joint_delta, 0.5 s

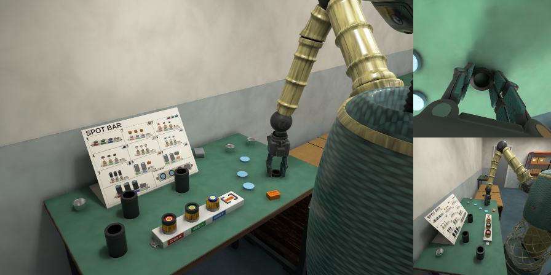R joints 151 34 -26 132 -69 -14 87, 439 -504 823, 0 -1 -100, -86 -51 0, 43. Torso joints 618. Base. Camera 111 634 1496, 47 -78 -41, -86 -51 0

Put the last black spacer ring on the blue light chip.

R572502566530523402391495 T499 B500500500
